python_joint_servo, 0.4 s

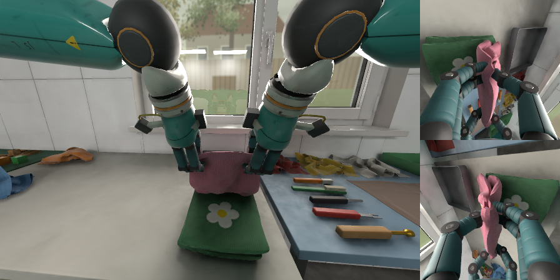R joints 81 48 -68 118 51 -81 -93, 496 -57 953, 54 13 -83, -84 1 -54, 2, tips 0 -9 143, 12 10 145, -12 11 145. L joints 88 51 -77 118 -127 75 89, 500 64 951, 54 -12 -83, 84 -1 54, 2, tips 0 9 143, 12 -11 145, -12 -10 145. Torso joints 478. Base. Head 5 15. Camera 201 8 1080, 96 9 -26, 9 -100 0
right.servo_j([1.419, 0.837, -1.193, 2.057, 0.889, -1.415, -1.629])
right.gripper.move(0.002)
right.move_thumb(0.000, -0.009, 0.143)
right.move_index(0.012, 0.010, 0.145)
right.move_middle(-0.012, 0.011, 0.145)
left.servo_j([1.530, 0.883, -1.336, 2.052, -2.214, 1.313, 1.554])
left.gripper.move(0.002)
left.move_thumb(0.000, 0.009, 0.143)
left.move_index(0.012, -0.011, 0.145)
left.move_middle(-0.012, -0.010, 0.145)
torso.move(0.478)
base.move(0.000, 0.000, 0.000)
head.move(0.089, 0.263)

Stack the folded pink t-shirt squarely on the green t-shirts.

right.servo_j([1.397, 0.837, -1.208, 2.111, 0.841, -1.431, -1.582])
right.gripper.move(0.000)
right.move_thumb(0.000, 0.011, 0.132)
right.move_index(0.012, -0.006, 0.138)
right.move_middle(-0.012, -0.006, 0.138)
left.servo_j([1.509, 0.883, -1.347, 2.112, -2.273, 1.340, 1.609])
left.gripper.move(0.000)
left.move_thumb(0.000, -0.010, 0.132)
left.move_index(0.012, 0.005, 0.137)
left.move_middle(-0.012, 0.005, 0.138)
head.move(0.089, 0.265)
